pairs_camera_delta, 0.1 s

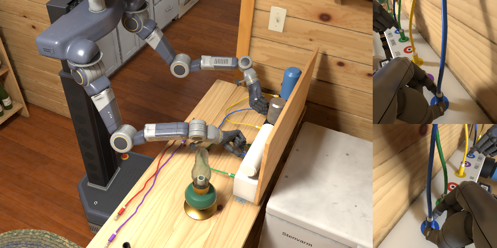R 231 120 1584, 72 70 4, 43 -48 76, 5, tips 15 33 124, 16 60 126, 7 45 63, -10 43 57, -22 42 51. L 370 -60 1776, 78 61 12, 48 -71 51, 4, tips 16 -34 124, 16 -61 125, 6 -45 63, -10 -43 57, -22 -42 51. Base. Camera 1235, -1 -73 -68

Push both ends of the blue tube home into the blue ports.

R: position x=-5 y=-1 z=+3 rotation rx=-2.7 ry=+3.1 rz=-3.7 grip=+5 thumb thumb_x=+0 thumb_y=-3 thumb_z=+0 index index_x=-1 index_y=+3 index_z=+0 middle middle_x=+0 middle_y=+0 middle_z=+0 ring ring_x=+0 ring_y=+0 ring_z=+0 little little_x=+0 little_y=+0 little_z=+0 | L: position x=-6 y=-1 z=+3 rotation rx=-2.3 ry=+3.3 rz=-3.1 grip=+3 thumb thumb_x=+0 thumb_y=+1 thumb_z=+0 index index_x=+0 index_y=-1 index_z=+0 middle middle_x=+0 middle_y=+0 middle_z=-1 ring ring_x=+0 ring_y=+0 ring_z=+0 little little_x=+0 little_y=+0 little_z=+0 | base forward=+0 left=+0 turn_left=+0.0
